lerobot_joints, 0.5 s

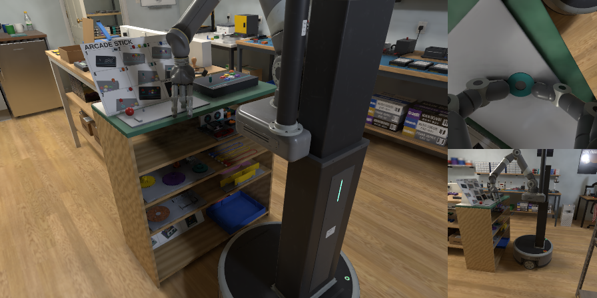R joints 9 28 32 114 -35 50 -121, 520 154 891, 0 0 -100, -81 58 0, 27, tips 0 -29 158, 30 111 168, 0 22 160, -30 112 167. Torso joints 718. Base. Camera -544 697 1335, 72 -50 -49, -58 -82 -2
{"j1.pos": 8.8, "j2.pos": 28.3, "j3.pos": 32.5, "j4.pos": 114.4, "j5.pos": -35.0, "j6.pos": 50.4, "j7.pos": -121.1, "grip.pos": 18, "thumb_x.pos": 0.0, "thumb_y.pos": -28.6, "thumb_z.pos": 157.7, "index_x.pos": 30.3, "index_y.pos": 110.8, "index_z.pos": 168.0, "middle_x.pos": 0.0, "middle_y.pos": 21.8, "middle_z.pos": 159.8, "ring_x.pos": -30.3, "ring_y.pos": 112.5, "ring_z.pos": 167.1, "t1.pos": 718.5, "forward.pos": 0.0, "left.pos": 0.0, "turn_left.pos": 0.0}

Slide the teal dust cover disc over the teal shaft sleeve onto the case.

{"j1.pos": 11.4, "j2.pos": 25.1, "j3.pos": 33.8, "j4.pos": 112.9, "j5.pos": -33.3, "j6.pos": 55.3, "j7.pos": -125.0, "grip.pos": 8, "thumb_x.pos": 0.0, "thumb_y.pos": -25.1, "thumb_z.pos": 156.6, "index_x.pos": 30.3, "index_y.pos": 103.7, "index_z.pos": 171.9, "middle_x.pos": 0.0, "middle_y.pos": 17.0, "middle_z.pos": 157.7, "ring_x.pos": -30.3, "ring_y.pos": 104.6, "ring_z.pos": 171.5, "t1.pos": 718.5, "forward.pos": 0.1, "left.pos": 0.0, "turn_left.pos": 0.0}
